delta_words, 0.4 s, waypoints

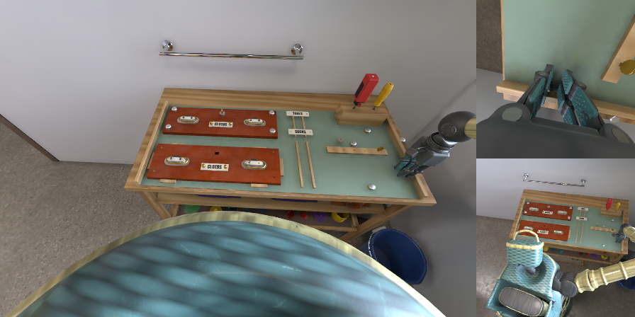R 620 659 403, 0 100 -1, 10 1 100, 19. Base. Camera 700, 0 82 57, 100 0 0

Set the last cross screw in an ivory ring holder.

R left 10 up 6 away 8 cw 22 close 19 B500500500
